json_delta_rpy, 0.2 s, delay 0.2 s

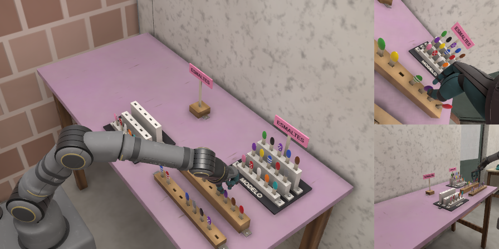R 548 -253 103, 0 0 -100, 100 0 0, 7, tips 13 25 104, 13 53 105, 5 36 62. Base. Camera -12 -828 1046, 44 61 -66, 81 -58 0

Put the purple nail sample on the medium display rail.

{"arm": {"position": {"x": 0.0, "y": -0.1, "z": -0.8}, "grip": 0.00, "thumb": {"thumb_x": 0.1, "thumb_y": 1.5, "thumb_z": 0.0}, "index": {"index_x": -0.1, "index_y": -1.4, "index_z": 0.0}}}
